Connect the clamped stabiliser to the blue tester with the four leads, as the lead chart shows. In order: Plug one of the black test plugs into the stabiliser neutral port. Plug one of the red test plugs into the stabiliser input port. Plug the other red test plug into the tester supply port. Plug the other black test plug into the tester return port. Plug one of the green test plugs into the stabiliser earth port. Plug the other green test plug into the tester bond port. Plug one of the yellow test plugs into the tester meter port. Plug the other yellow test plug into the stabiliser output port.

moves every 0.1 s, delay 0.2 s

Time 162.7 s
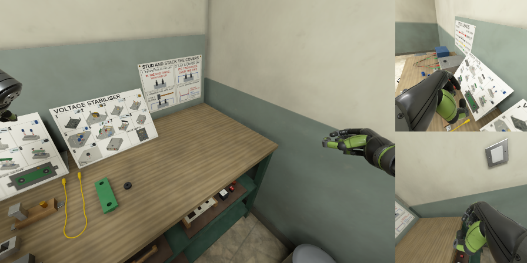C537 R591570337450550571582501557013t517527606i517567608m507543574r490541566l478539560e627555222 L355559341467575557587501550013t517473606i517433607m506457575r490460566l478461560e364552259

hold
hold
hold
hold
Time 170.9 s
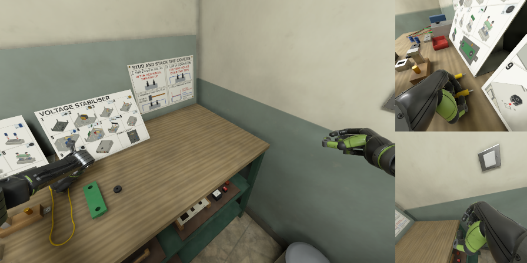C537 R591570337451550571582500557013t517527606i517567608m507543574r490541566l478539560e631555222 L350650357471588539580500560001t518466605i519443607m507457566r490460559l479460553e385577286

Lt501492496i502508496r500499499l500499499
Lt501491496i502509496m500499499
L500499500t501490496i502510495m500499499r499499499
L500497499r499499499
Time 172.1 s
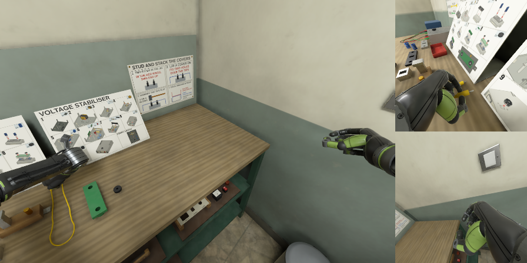C537 R591570337450550571582500557013t517527606i517567608m507543574r490541566l478539560e631555222 L352633354473583549588500548002t518466606i519443608m507455563r490457556l478459551e373567272

L504477494504507502500t501491495i502509495
L502486497502504501500
L501493499t501494497i501506497
Lt501496499i500504498
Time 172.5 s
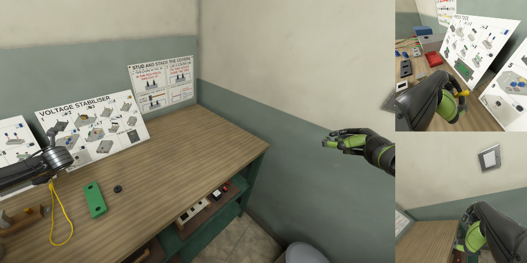C537 R591570338450550571582500557013t517527606i517567608m507543574r490541566l478539560e631555223 L354621352477578558593500537001t518466606i519444608m507455563r490457556l478459551e369563265

hold
Lt500496498
hold
hold
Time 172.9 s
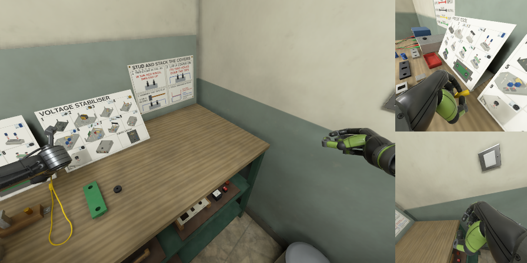C537 R591570338451550571582500557013t517527606i517567608m507543574r490541566l478539560e631555223 L355619352478578559594500535002t518466606i519443608m507455563r490457556l478459551e368562263

Le500505498
Le500509497
L500500498e500510496
Le500510496
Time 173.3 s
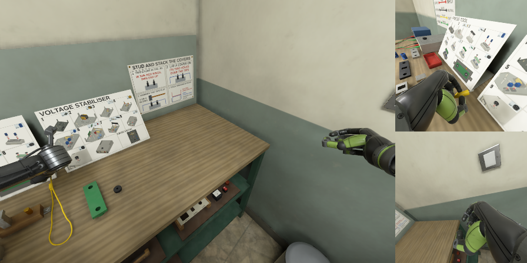C537 R591570338451550571582500557013t517527606i517567608m507543574r490541566l478539560e631555223 L355619352478578559594500535002t518466606i519443608m507455563r490457556l478459551e368563263

Le501511498
Le501512497
L500499499e501512496
Le502514497
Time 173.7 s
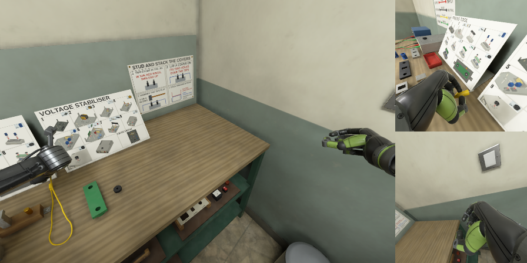C537 R591570338451550571582500557013t517527606i517567608m507543574r490541566l478539560e631555223 L355619352478578559594500535002t518466606i519443608m507455563r490457556l478459551e368568262

Le502514496
Le503515497
Le504517497
L500500499e505519497
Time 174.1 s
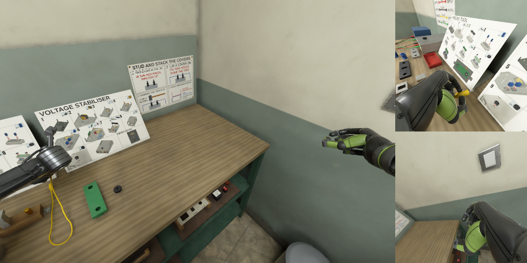C537 R591570338451550571582500557013t517527606i517567608m507543574r490541566l478539560e631555223 L355619352478578559594500535002t518466606i519443608m507455563r490457556l478459551e369574260

Le506521497
Le508524497
Le510526497
Le512527498
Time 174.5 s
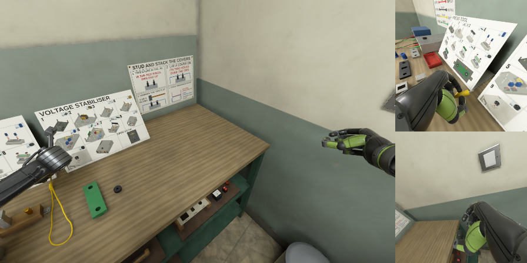C537 R591570338450550571582500557013t517527606i517567608m507543574r490541566l478539560e631555223 L355620352478578559594500535002t518466606i519443608m507455563r490457556l478459551e372584259

L501499499e514528499
Le517528500
Le520529501
Lt501496498e521528503
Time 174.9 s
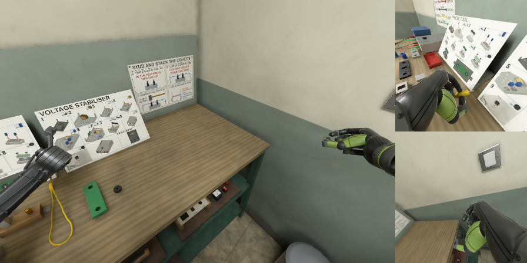C537 R591570338451550571582500557013t517527606i517567608m507543574r490541566l478539560e631555223 L355619352478578559594500535002t518466606i519443608m507455563r490457556l478459551e378596258

Lt501495498e523527504
Lt501496498e526526506
Le528524507
Lt501495498e529522509
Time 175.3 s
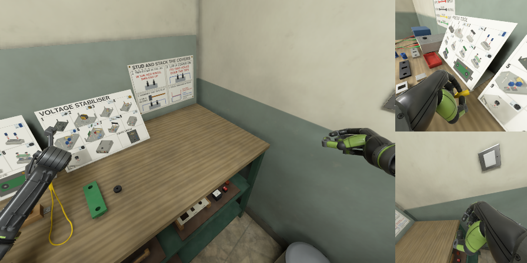C537 R591570338451550571582500557013t517527606i517567608m507543574r490541566l478539560e631555223 L355619352478578559594500535002t518466606i519443608m507455563r490457556l478459551e385605259

Lt500496498e530520510
Le531518512
Le532515513
L501496498502501500500t501495497i501505497e524511508
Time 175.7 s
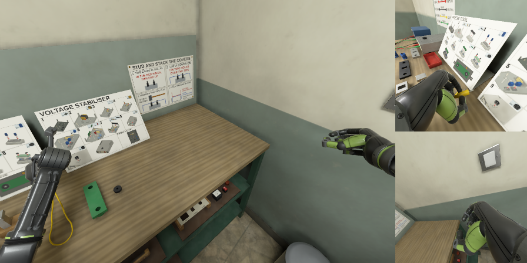C537 R591570338451550571582500557013t517527606i517567608m507543574r490541566l478539560e631555223 L354619352478578559594500535002t518466606i519443608m507455563r490457556l478459551e398615263

L502491497504503501500t501496498i501504498
L502481493508506503500
L503471490513509504500t500496498
L504461487518512504500
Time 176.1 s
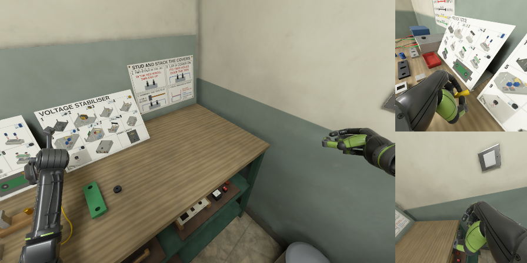C537 R591570338450550571582501557013t517527606i517567608m507543574r490541566l478539560e631555222 L355618351479576561594500533002t519466606i519443608m507455563r490457556l478459551e407620266

L506453486522515504500
L506449485523516503500t500495498i500505498e492503473
L506447485523517502500t500496498e490500475
L505447486522517501500i501505497e489497481
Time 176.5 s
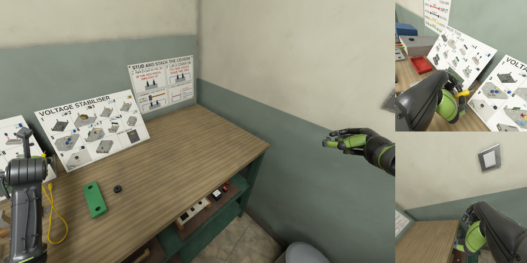C537 R591570338450550571582500557013t517527606i517567608m507543574r490541566l478539560e631555223 L357601347487557581599499516002t518466606i519443608m507455563r490457556l478459551e406623256

L505447487521517499500t501495498e488495486
L505446487519517498500t501496498e485492491
L506447487517517497500t501495497e482489496
L506447488515517497500t501494497i501506497e478485500
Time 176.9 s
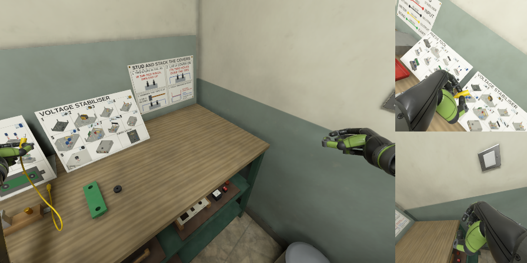C537 R591570338450550571582500557013t517527606i517567608m507543574r490541566l478539560e631555223 L361577342510527596599500490002t518466606i519443608m507455563r490457556l478459551e401622247

L506446488513517496500t500492496i501507496e476481504
L506445488511517496500i501508495
L506446489509517496500t501491496i502509495
L507445489509517495500t501490495i502510495
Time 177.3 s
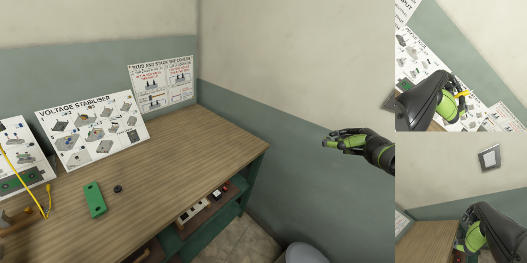C537 R591570338450550571582500557013t517527606i517567608m507543574r490541566l478539560e631555223 L365552337535504594594500465002t518466606i519443608m507455563r490457556l478459551e392616247

L507445489508517495500i502511495
L507445489508517495500t502489495
L507445489507516495500t501490495i500510494
L507444489506515495500t502489494i498511493
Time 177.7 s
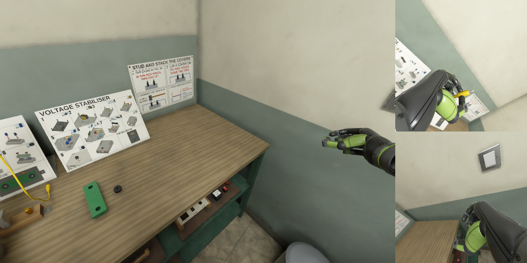C537 R591570338451550571582500557013t517527606i517567608m507543574r490541566l478539560e631555223 L369528332558490581582500442001t518466606i520444608m507455563r490457556l478459551e381603252

L507443489505513495500
L508443489504511496500i502510494
L508442488503510497500
L507442488502508497500
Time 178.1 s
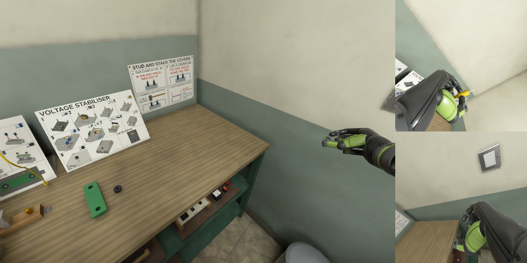C537 R591570338451550571582500557013t517527606i517567608m507543574r490541566l478539560e631555223 L372504326573478565566500425001t518466606i519444608m507455563r490457556l478459551e372586257

L507442488502505498500
L508443487502503499500
L509445485501501499500
L512453480
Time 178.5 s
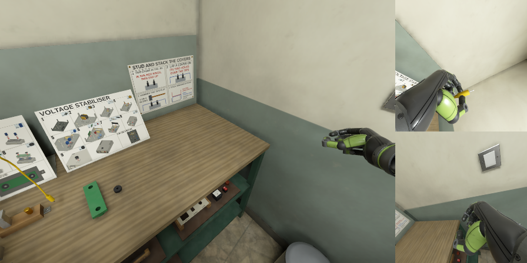C537 R591570338451550571582500557013t517527606i517567608m507543574r490541566l478539560e631555223 L376478321580474554556500417001t519466606i520444608m507455563r490457556l478459551e365564252

L517463474
L522476466t501490495i501509494
L526488458t501493497i500506496
L526495457t501495498i500505497
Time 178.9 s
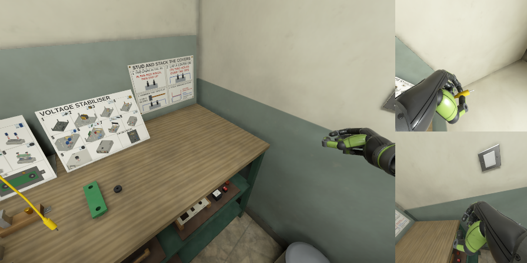C537 R591570338451550571582500557013t517527606i517567608m507543574r490541566l478539560e631555223 L381458313580473553556500417001t519466606i520444608m507455563r490457556l478459551e364544242

L524498462500501500500t501494497i500506497
L519499471t501493497i501507497
L513499481t501492496i501508496
L507499490t501490496i502509495
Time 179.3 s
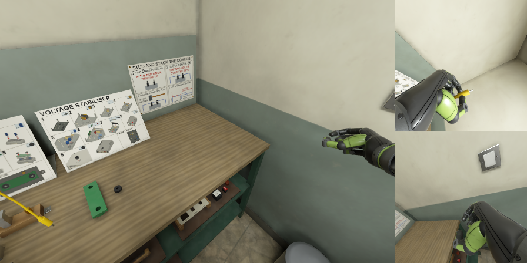C537 R591570338451550571582500557013t517527606i517567608m507543574r490541566l478539560e631555223 L392455296580472553556500417002t519466606i519444608m507455563r490457556l478459551e364545240

Lt501494498i501506497
Lt501495498i501505497
hold
hold
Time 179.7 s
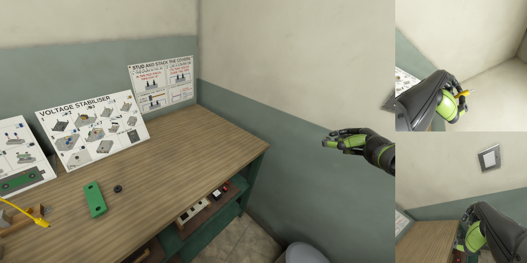C537 R591570338451550571582500557013t517527606i517567608m507543574r490541566l478539560e631555223 L395455290580472553555500417001t519466606i519444608m507455563r490457556l478459551e364545240

Lt500495498
hold
L501500500
hold
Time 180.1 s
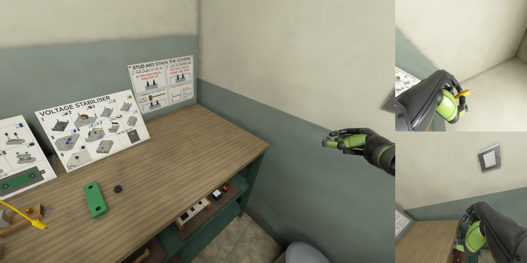C537 R591570338451550571582500557013t517527606i517567608m507543574r490541566l478539560e631555223 L395455290580472553555500417002t519466606i519444608m507455563r490457556l478459551e364545240

hold
L501499500
B500501501
B497506503
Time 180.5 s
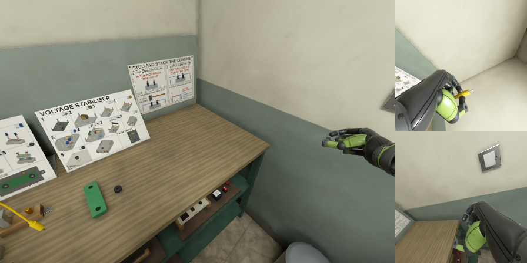C537 R591570338451550571582500557013t517527606i517567608m507543574r490541566l478539560e631555223 L395455290580472553555500417002t518466607i519444608m507455563r490457556l478459551e364545240

B493514507
B489523512
B485532517
B482540521
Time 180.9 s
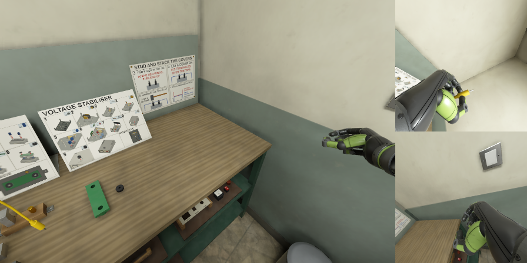C537 R591570338450549571582501557013t517527606i517567608m507543574r490541566l478539560e629555222 L395455290580473553555501417002t518466607i519444608m507455563r490457556l478459551e362545239

B478546525
B475551528
B474555530
B473558531
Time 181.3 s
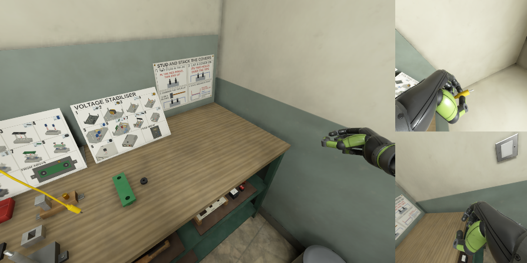C537 R590570338450550571582500557013t517527606i517567608m507543574r490541566l478539560e630555223 L394455290580472553555500417002t518466607i519444608m507455563r490457556l478459551e363546240

B471560533
B471559532
B472558532
B473556530
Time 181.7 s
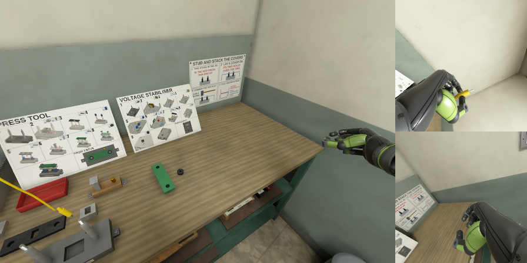C537 R591570338450550571582500557013t517527606i517567608m507543574r490541566l478539560e631555223 L395455290580472553555500417002t518466607i519444608m507455563r490457556l478459551e364545240

B474553528
B477547526
B481540522
B485533518
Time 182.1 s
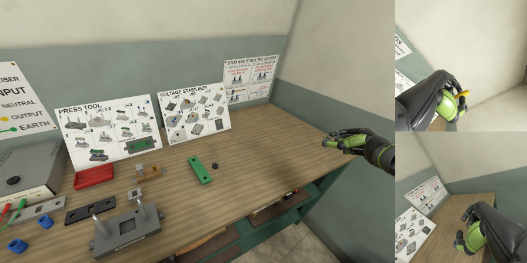C537 R591570338451550571582500557013t517527606i517567608m507543574r490541566l478539560e632555223 L395455290580472553555500417002t518466607i519444608m507455563r490457556l478459551e364545240

B488526514
B492517510
B496509504
hold
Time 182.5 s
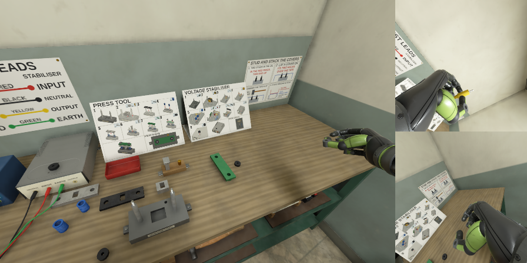C537 R592570338451550571582500557013t517527606i517567608m507543574r490541566l478539560e632555223 L396455290580472553555500417002t518466607i519444608m507455563r490457556l478459551e365545240

hold
hold
hold
hold
